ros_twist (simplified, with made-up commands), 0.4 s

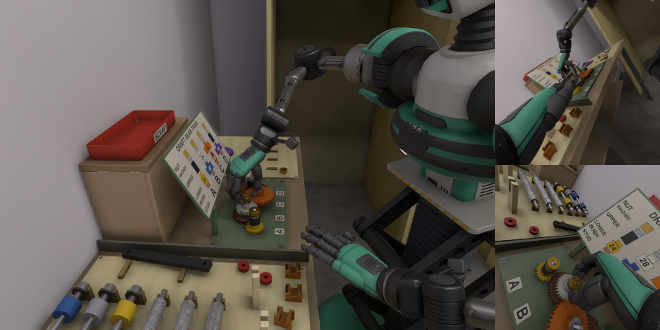R 453 -188 76, 0 0 -100, 95 31 0, 30, tips 15 24 124, 24 70 125, 6 70 125, -10 40 65, -21 39 60. L 320 109 53, 16 -44 -88, -31 83 -47, 29, tips 55 -104 74, 26 -141 100, 5 -153 102, -18 -145 97, -40 -122 85. Base. Camera 575 507 547, -16 -87 -47, -98 20 -3

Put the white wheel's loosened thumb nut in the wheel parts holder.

right_twist: {linear: {x: 0.003, y: 0.000, z: 0.002}, angular: {x: 0.02, y: -0.01, z: -2.02}}
right_gripper: {position: 0.031}
right_thumb: {thumb_x: 0.000, thumb_y: 0.000, thumb_z: 0.000}
right_index: {index_x: 0.000, index_y: 0.000, index_z: 0.000}
right_middle: {middle_x: 0.000, middle_y: 0.000, middle_z: 0.000}
right_ring: {ring_x: 0.000, ring_y: 0.000, ring_z: 0.002}
right_little: {little_x: 0.000, little_y: 0.000, little_z: 0.000}
left_twist: {linear: {x: 0.000, y: 0.000, z: 0.000}, angular: {x: 0.00, y: 0.00, z: 0.00}}
left_gripper: {position: 0.028}
left_thumb: {thumb_x: 0.000, thumb_y: 0.000, thumb_z: 0.000}
left_index: {index_x: 0.000, index_y: 0.000, index_z: 0.000}
left_middle: {middle_x: 0.000, middle_y: 0.000, middle_z: 0.000}
left_ring: {ring_x: 0.000, ring_y: 0.000, ring_z: 0.000}
left_little: {little_x: 0.000, little_y: 0.000, little_z: 0.000}
cmd_vel: {linear: {x: 0.000, y: 0.000}, angular: {z: 0.000}}
